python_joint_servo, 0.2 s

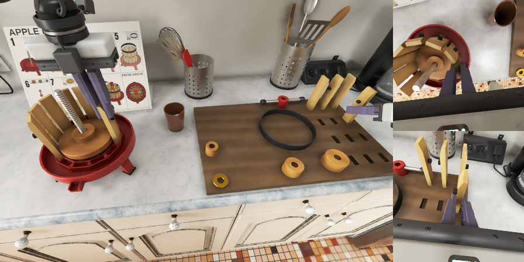R joints 24 45 9 80 57 -64 -23, 629 -522 62, 78 10 -62, 12 -99 -1, 11. L joints 117 42 -105 94 -70 92 56, 478 220 175, 0 0 -100, 11 -99 0, 11. Torso joints 384. Base. Head 1 46. Camera 150 1 456, 69 1 -72, 1 -100 0
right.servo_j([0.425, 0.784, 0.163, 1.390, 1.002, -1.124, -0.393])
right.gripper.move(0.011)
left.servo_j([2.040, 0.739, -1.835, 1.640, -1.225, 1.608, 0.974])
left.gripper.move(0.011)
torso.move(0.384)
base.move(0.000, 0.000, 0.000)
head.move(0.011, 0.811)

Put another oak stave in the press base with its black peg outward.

right.servo_j([0.430, 0.788, 0.163, 1.395, 1.002, -1.132, -0.387])
right.gripper.move(0.000)
left.gripper.move(0.000)
head.move(0.010, 0.809)
